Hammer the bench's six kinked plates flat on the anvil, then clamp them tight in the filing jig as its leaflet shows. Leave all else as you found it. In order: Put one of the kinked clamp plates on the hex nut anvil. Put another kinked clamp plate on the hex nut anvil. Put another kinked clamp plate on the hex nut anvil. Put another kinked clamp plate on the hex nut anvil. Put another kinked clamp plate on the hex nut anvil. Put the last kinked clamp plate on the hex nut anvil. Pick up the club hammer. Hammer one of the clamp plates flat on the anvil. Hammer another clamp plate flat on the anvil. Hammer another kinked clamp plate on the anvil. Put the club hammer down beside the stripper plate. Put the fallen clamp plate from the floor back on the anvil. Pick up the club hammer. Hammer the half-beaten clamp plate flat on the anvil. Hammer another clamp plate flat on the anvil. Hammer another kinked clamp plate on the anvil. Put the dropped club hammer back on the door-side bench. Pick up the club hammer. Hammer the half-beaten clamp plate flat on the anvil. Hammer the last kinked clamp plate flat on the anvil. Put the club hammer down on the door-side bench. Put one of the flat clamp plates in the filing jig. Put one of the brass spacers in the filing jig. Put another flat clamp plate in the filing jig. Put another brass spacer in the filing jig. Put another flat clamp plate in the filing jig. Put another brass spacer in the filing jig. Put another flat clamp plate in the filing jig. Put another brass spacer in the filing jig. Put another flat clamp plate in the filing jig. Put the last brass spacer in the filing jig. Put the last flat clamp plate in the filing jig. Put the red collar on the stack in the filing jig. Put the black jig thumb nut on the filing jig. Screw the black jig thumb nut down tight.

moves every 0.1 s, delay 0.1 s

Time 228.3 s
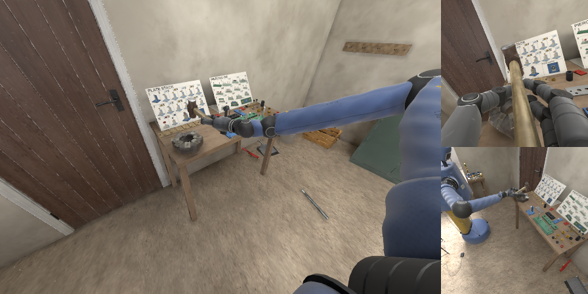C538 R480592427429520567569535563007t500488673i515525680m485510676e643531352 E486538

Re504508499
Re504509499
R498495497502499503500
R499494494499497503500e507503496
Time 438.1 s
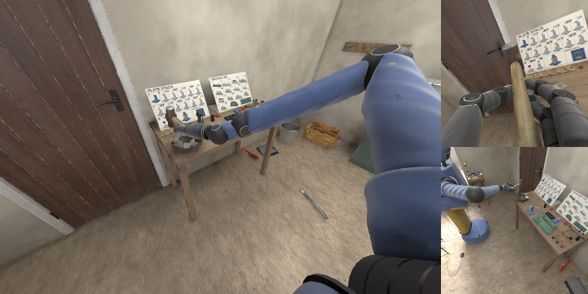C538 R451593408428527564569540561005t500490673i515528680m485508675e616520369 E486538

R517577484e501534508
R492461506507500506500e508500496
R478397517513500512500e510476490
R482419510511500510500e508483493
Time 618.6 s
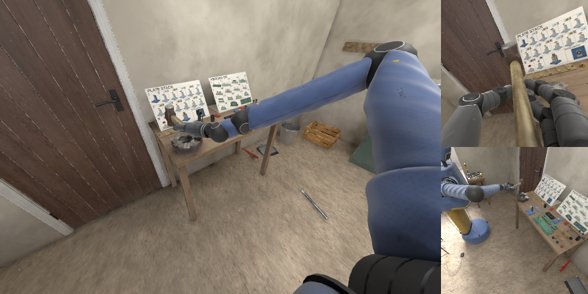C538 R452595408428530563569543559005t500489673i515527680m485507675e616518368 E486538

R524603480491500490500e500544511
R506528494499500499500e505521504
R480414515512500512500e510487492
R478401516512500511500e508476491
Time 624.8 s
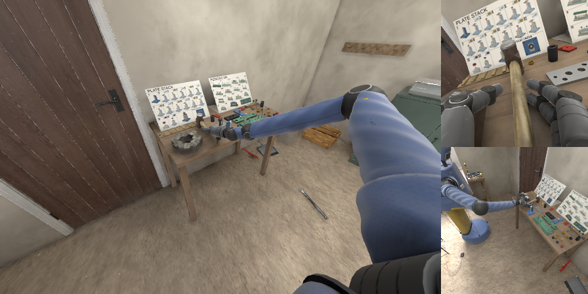C538 R478633466439532573579537549033t500472675i515529677m485528677e620548370 E486538

R505501496t500494502i500504501m500504501
R501499498501500500500t500486504m500510503
Rt500483504i500512503m500512503
Rt500494501i500505501m500505501
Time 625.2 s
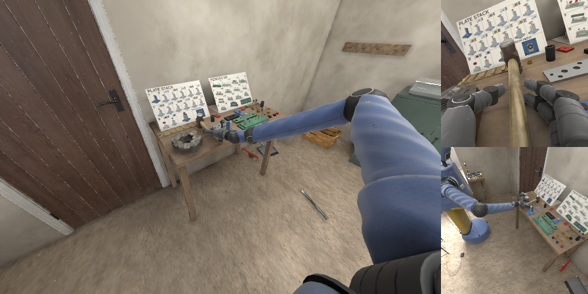C538 R480634466439530573578536551045t500465677i515532678m485533678e622549370 E486538

Rt500504500i500496500m500496500
Rt500505500i500495500
Rt500505500
Rt500505500i500496500m500495500
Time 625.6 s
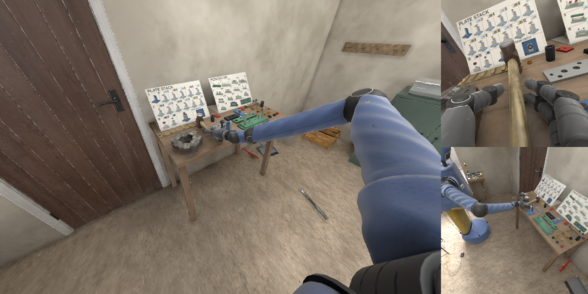C538 R480634466439530573578536551036t500469676i515528678m485529678e622549370 E486538

Rt500505500i500496500m500495500
Rt500505500i500496500m500495500
Rt500505500i500496500m500495500
Rt500505500i500496500m500495500
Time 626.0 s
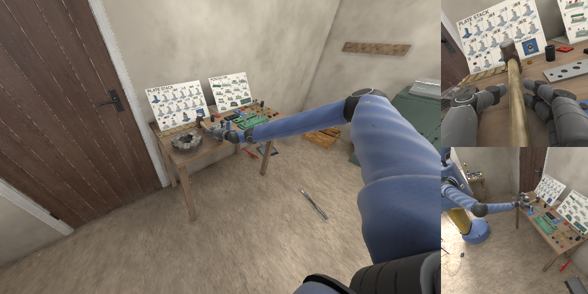C538 R480634466439530573578536551024t500476676i515523678m485523678e622549370 E486538

Rt500505500i500496500m500495500
Rt500505500i500496500m500500499
Rt500499500i500496500m500501500
Rt500501500i500501500m500499500
Rt500503499i500498499m500495499
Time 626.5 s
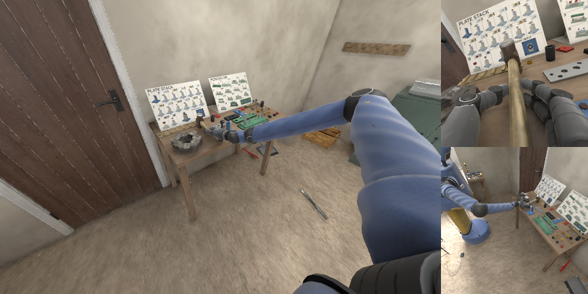C538 R480634466439530573578536551020t500478677i515520678m485522678e622549370 E486538

Rt500507498i500497499m500493498
Rt500505498m500495498
Rt500506498i500496499m500495499
hold
hold
Rm500495498
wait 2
R500501499i500495498m500495498
R499503499t500506498
hold
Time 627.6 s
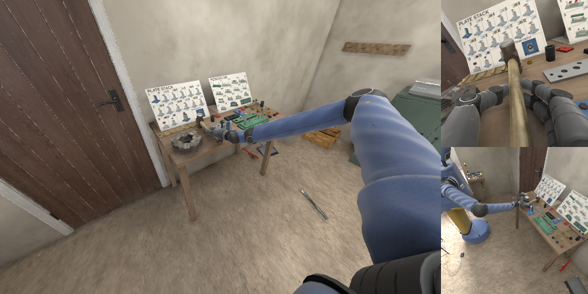C538 R480634466439530573578536551017t500480676i515520678m485520678e622550370 E486538

Rt500505498i500496499m500498500
R500500499t500506498i500495499
hold
Rt500507497i500494498m500498499
Ri500493498
Rt500510496i500491497m500496498
Rt500518493i500485495m500490497
Rt500525488i500479491m500484494
Ri500478491
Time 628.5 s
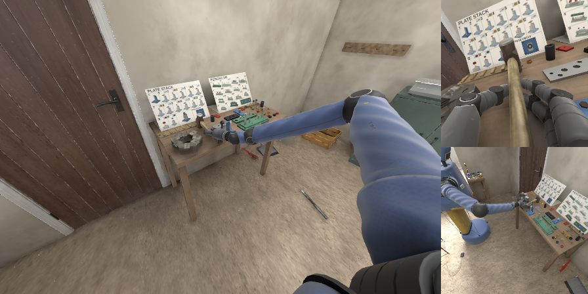C538 R480635466439530573578536551012t500483676i515520677m485515676e621550370 E486538

Rt500524488
Rm500487495
hold
R499496499
R499483499
R499467499500499500500t500522490i500479492m500489496e505482496
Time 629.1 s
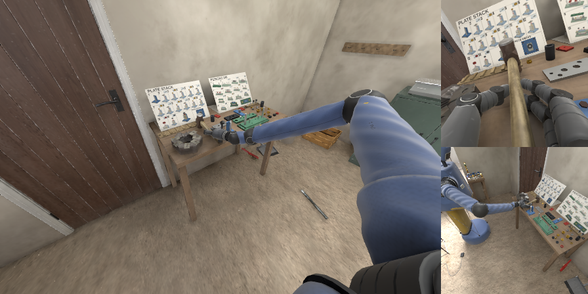C538 R480633466439530573579536550011t500483675i515520677m485514677e622549369 E486538

R499450498t500517492i500482493m500493497e509473493
R498435497501498502500t500519491i500481493m500487494e512471490
R492429491t500520490i500477492m500482493e512475490
R485435481503498504500t500521490i500476491m500481492e508480492
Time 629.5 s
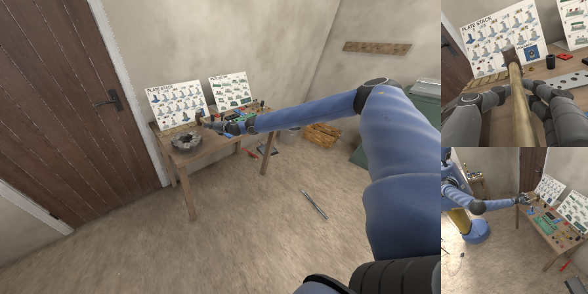C538 R480616464438534571578537551012t500486675i515523679m485517677e626535365 E486538

R475449470503497504500e500485497
R468463461503497504500i500475490e495493501
R463475455503497504500e491499505
R462478454504497505500e488501507
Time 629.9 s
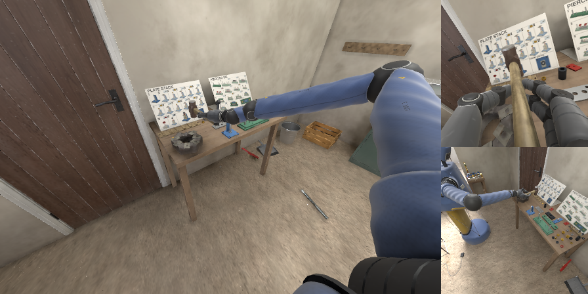C538 R470600452436534569576538552012t500486675i515523679m485518678e624527365 E486538

R462481452e484502509
R463483452504498504500e484501509
R466483457504498504500e483502509
R470484462504498504500e483504509
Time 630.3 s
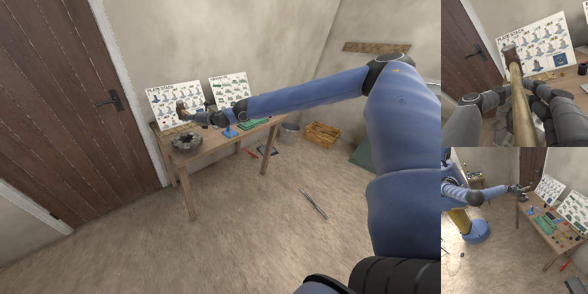C538 R456594433434533567574539554011t500486675i515523679m485518678e616522368 E486538

R476487469e486506508
R481490475e491505506
R489492486503499503500e495510504
R495494494e502512502
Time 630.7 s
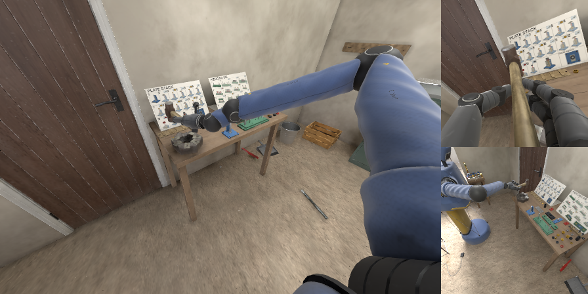C538 R447591421433533567574540555011t500486675i515523679m485517678e610519371 E486538

Re505513501
R499496498505499504500
R498495498506499505500
R498496498506500505500
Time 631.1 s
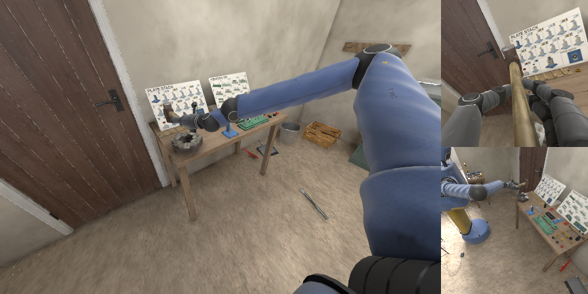C538 R447590421432532566573540555011t500486675i515523679m485518678e611521371 E486538

hold
R498495497
R498495497505499504500
hold
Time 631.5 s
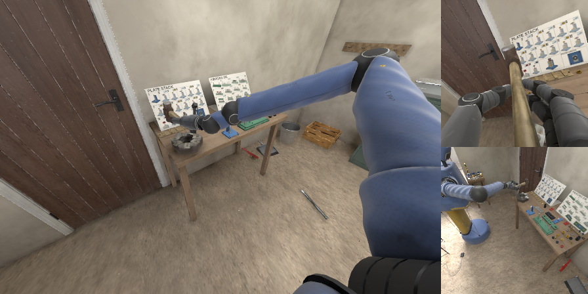C538 R447591421432530567573540556011t500486675i515523679m485518678e611522371 E486538

R499494495505500505500
R499491488506501506500e501506501
R505528478502501502500e499515504
R516595470492500493500e496538510
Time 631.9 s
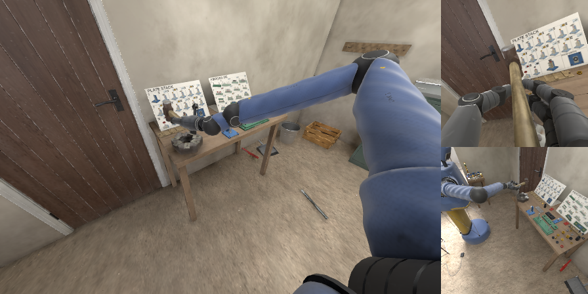C538 R447590419432527568572541556011t500486675i515523679m485517678e610522371 E486538

R513579480493500494500e499538509
R492463508507500506500e508502498
R481400519514500512500e510480492
R485418512512500510500e508484493
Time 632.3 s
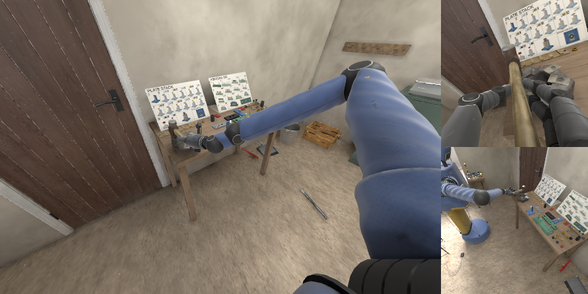C538 R449601415433531567573541554012t500487675i515524679m485519678e610523371 E486538

R501510491502499501500e505515502
R517596479491500491500e498541510
R514577485493500493500e500535508
R492463506507500506500e507501497
